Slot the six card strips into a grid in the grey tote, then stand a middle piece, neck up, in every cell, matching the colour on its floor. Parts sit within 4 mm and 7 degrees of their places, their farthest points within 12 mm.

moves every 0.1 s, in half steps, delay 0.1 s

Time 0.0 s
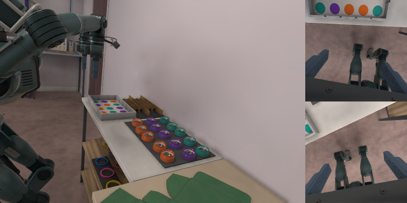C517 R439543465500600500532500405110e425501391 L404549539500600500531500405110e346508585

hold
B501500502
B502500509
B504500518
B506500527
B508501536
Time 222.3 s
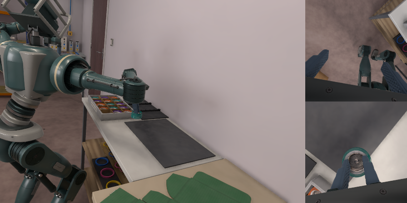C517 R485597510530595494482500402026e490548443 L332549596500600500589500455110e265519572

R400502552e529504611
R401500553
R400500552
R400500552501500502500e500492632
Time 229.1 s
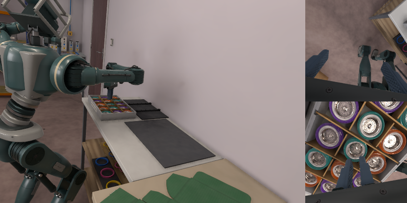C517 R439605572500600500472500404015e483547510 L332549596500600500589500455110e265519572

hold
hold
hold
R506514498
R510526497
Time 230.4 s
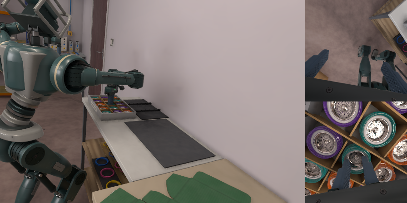C517 R441614571500600500472500404025e483551509 L332549596500600500589500455110e265519572

hold
R500486500
R500470500500500500490
R497454500
R488446495
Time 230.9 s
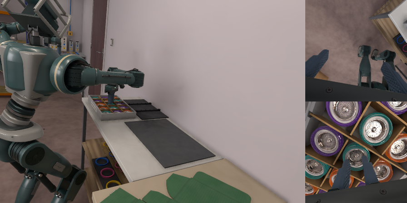C517 R441608571500600500472500404016e483548509 L332549596500600500590500455110e265519572

R456452482
R424466467
R419490465
R435508471
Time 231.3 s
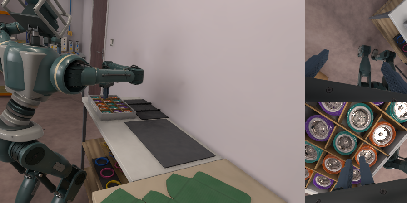C517 R428601566500600500472500404015e481545512 L332549596500600500590500455110e265519572

R462522482
R484526493
R496518498
hold
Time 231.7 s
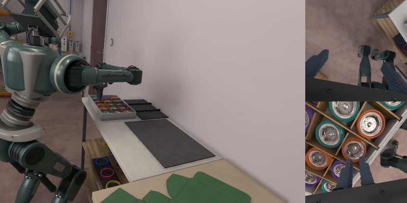C517 R423605563500600500472500404015e480547514 L332549596500600500589500455110e265519572

hold
R506514498
R512528495
R512532495
R509526498
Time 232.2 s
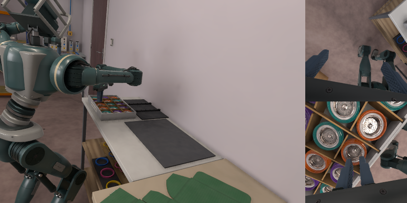C517 R425609563500600500472500404015e481549512 L332549596500600500589500455110e265519572

R504524499
R502520499500500500510
R500512500
hold
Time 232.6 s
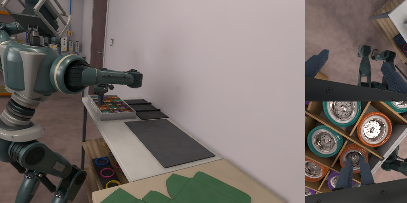C517 R425614563500600500472500404024e481551512 L332549596500600500589500455110e265519572

hold
hold
hold
R500486500e502488499
R500472500500500500490e500478500 Le500496500
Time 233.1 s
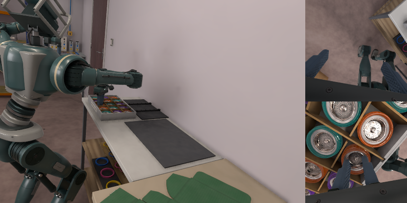C517 R425613563500600500472500404025e481551512 L332549596500600500589500455110e264519572

R501456502
R508452501
R541454502
R576464504
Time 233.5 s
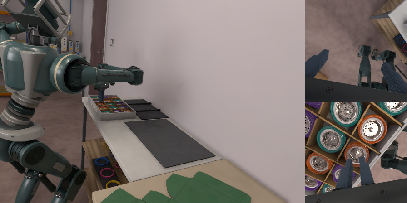C517 R429604563500600500472500404015e483546510 L332549596500600500590500455110e264518572

R599478506
R603492505
R600500505
R595504505
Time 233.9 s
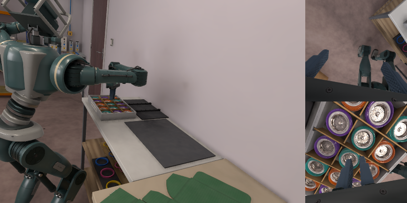C517 R449601564500600500472500404015e488545499 L332549596500600500589500455110e264518572

R576510504
R555516504
R531520503
R514522501
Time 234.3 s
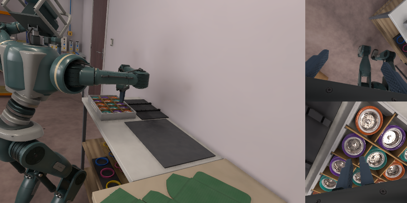C517 R462604565500600500472500404015e490547495 L332549596500600500590500455110e264518572

R504516499
hold
hold
hold
R506512501
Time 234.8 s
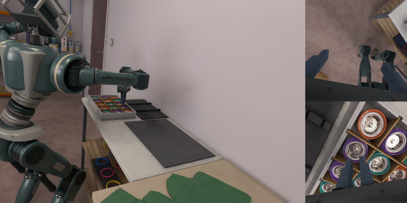C517 R462606565500600500472500404015e490547495 L332549596500600500590500455110e264518572

R513524500
R514530499
R509526498
R504524499
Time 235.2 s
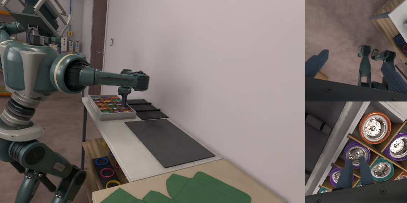C517 R465611565500600500472500404015e490550494 L332549596500600500589500455110e264518572

R503520500500500500510
R500512500
hold
hold
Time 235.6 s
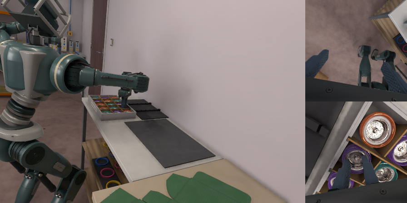C517 R465614565500600500472500404025e490551494 L332549596500600500589500455110e264518572

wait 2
R500486500
R500472500500500500490
R500456500
R500444500
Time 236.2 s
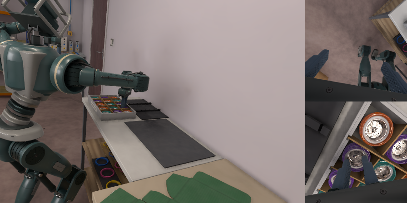C517 R465610565500600500472500404017e490549494 L332549596500600500589500455110e264518572

R500424500e500464497
R501410502500500500540
R501408502500500500540
R500420500500500500540
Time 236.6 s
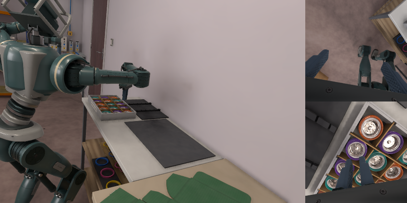C517 R465593565500600500472500404020e490541494 L332549596500600500590500455110e264518572

R500444500500500500536
R498464501
R500482500
R500494500
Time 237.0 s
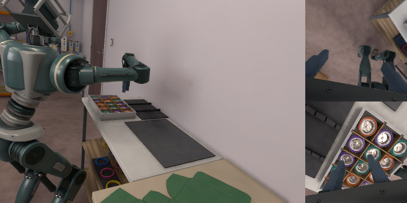C517 R465583565500600500472500404056e490538494 L332549596500600500589500455110e264518572

hold
hold
hold
hold
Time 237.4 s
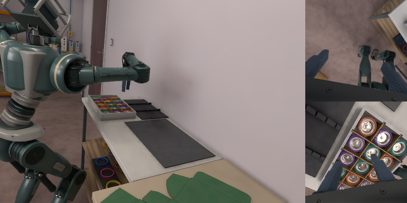C517 R465582565500600500472500404060e490538494 L332549596500600500589500455110e264518572

hold
hold
hold
hold
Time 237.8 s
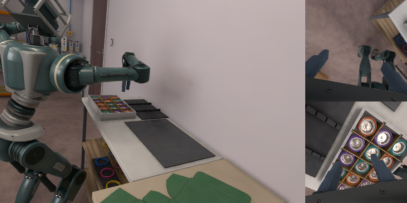C517 R465582565500600500472500404060e490538494 L332549596500600500589500455110e264518572

done
